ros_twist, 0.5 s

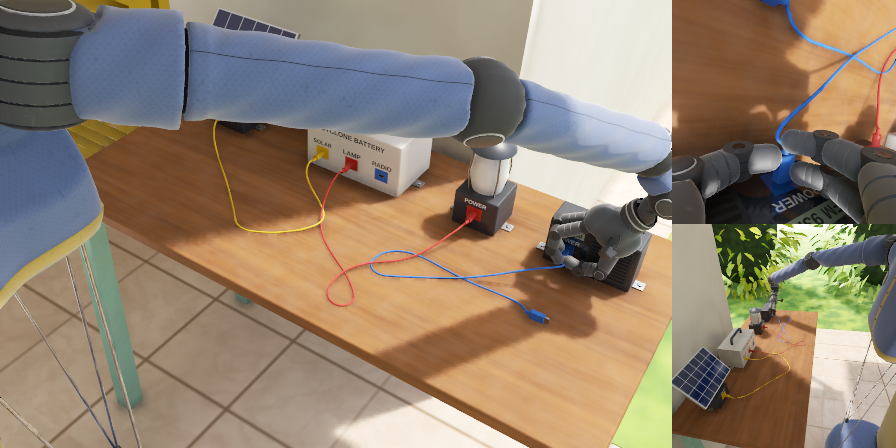R 845 -638 46, -6 58 -81, -12 80 58, 3, tips 0 -14 160, 15 7 162, -15 16 163. Base. Camera -351 -987 1068, 62 47 -63, 62 -79 2

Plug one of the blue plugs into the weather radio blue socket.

twist: {linear: {x: -0.010, y: -0.001, z: -0.005}, angular: {x: 0.00, y: 0.00, z: 0.00}}
gripper: {position: 0.000}
thumb: {thumb_x: 0.000, thumb_y: 0.000, thumb_z: 0.000}
index: {index_x: 0.000, index_y: 0.000, index_z: 0.000}
middle: {middle_x: 0.000, middle_y: 0.000, middle_z: 0.000}
cmd_vel: {linear: {x: 0.000, y: 0.000}, angular: {z: 0.000}}
